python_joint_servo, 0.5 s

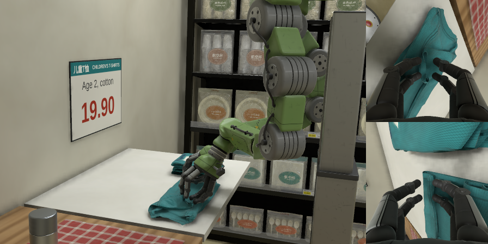R joints -33 -43 23 99 133 51 36, 392 -114 40, 72 0 -70, -70 0 -72, 22, tips 18 -19 147, 18 19 147, -18 19 146, -18 -18 146. L joints -53 -35 28 96 110 110 57, 325 104 43, 44 35 -83, 65 51 56, 22, tips 18 19 146, 18 -19 146, -18 -19 146, -18 19 146. Torso joints 834. Base. Camera -55 1370 544, 30 -93 -19, -95 -31 3
right.servo_j([-0.567, -0.749, 0.402, 1.734, 2.318, 0.890, 0.631])
right.gripper.move(0.022)
right.move_thumb(0.018, -0.019, 0.147)
right.move_index(0.018, 0.019, 0.147)
right.move_middle(-0.018, 0.019, 0.146)
right.move_ring(-0.018, -0.018, 0.146)
left.servo_j([-0.931, -0.605, 0.480, 1.683, 1.928, 1.912, 0.987])
left.gripper.move(0.022)
left.move_thumb(0.018, 0.019, 0.146)
left.move_index(0.018, -0.019, 0.146)
left.move_middle(-0.018, -0.019, 0.146)
left.move_ring(-0.018, 0.019, 0.146)
torso.move(0.834)
base.move(0.000, 0.000, 0.000)

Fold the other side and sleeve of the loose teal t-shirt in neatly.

right.servo_j([-0.578, -0.763, 0.408, 1.751, 2.312, 0.906, 0.631])
right.gripper.move(0.034)
right.move_thumb(0.018, -0.025, 0.147)
right.move_index(0.018, 0.026, 0.147)
right.move_middle(-0.018, 0.025, 0.146)
right.move_ring(-0.018, -0.025, 0.146)
left.servo_j([-0.953, -0.609, 0.489, 1.687, 1.915, 1.940, 0.985])
left.gripper.move(0.035)
left.move_thumb(0.018, 0.026, 0.147)
left.move_index(0.018, -0.026, 0.146)
left.move_middle(-0.018, -0.026, 0.147)
left.move_ring(-0.018, 0.025, 0.146)
